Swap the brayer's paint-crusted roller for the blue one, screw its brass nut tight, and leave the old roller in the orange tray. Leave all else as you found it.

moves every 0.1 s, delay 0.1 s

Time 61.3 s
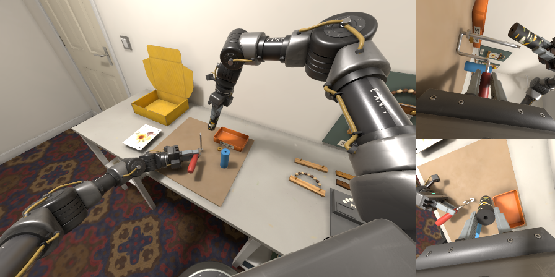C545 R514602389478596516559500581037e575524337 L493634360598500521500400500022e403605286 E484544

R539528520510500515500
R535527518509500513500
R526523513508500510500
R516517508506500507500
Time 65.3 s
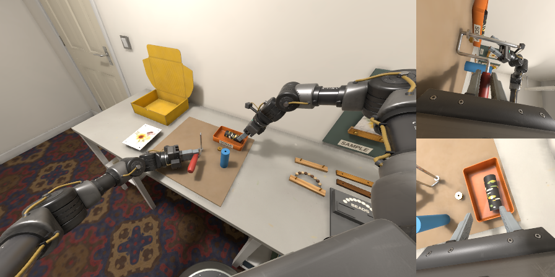C545 R545629385464590526558500581060e614545328 L493633360598500521500400500022e403605286 E484544

R468476456488500483500
R466481456489500483500
R466486457489500484500
R467489460489500485500
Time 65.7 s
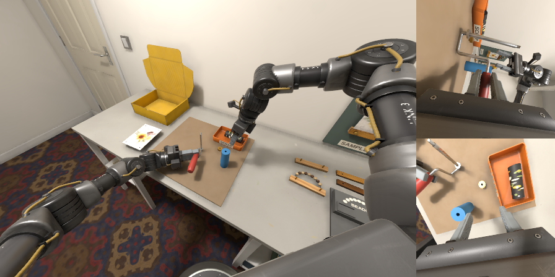C545 R533620368485598511558499581060e598532334 L493633360598500521500400500022e403605286 E484544

R474496469491500488500e450487509
R482502479494500492500e464492505
R492504489497500496500e482496502
Re494500501
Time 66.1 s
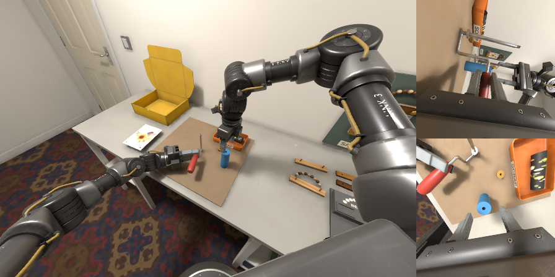C545 R523619357500600501559500581060e578527338 L493634360598500521500400500022e404605286 E484544

R500499499
hold
hold
R499507500
R500515500
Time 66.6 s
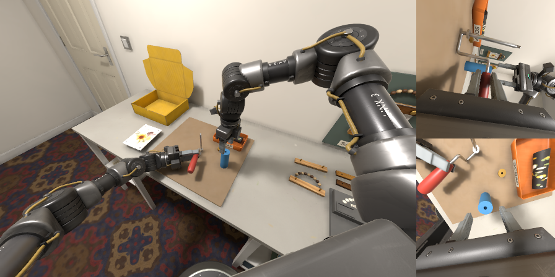C545 R523620356500600500558500581060e576527338 L493634360598500521500400500022e404605286 E484544

R500520499
R500521500
R500520500
R500516500
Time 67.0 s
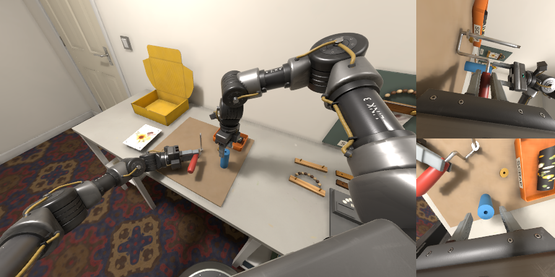C545 R523627356500600500558500581060e575532340 L493634360598500521500400500022e404605286 E484544

R500509499
hold
hold
R500500499500500500460
R500500500500500500460
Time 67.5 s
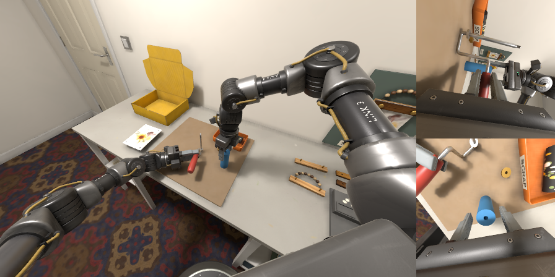C545 R523631356500600500558500581060e575535341 L493634360598500521500400500022e404605286 E484544

R500500500500500500460
R500500500500500500460
R500500499500500500463
hold
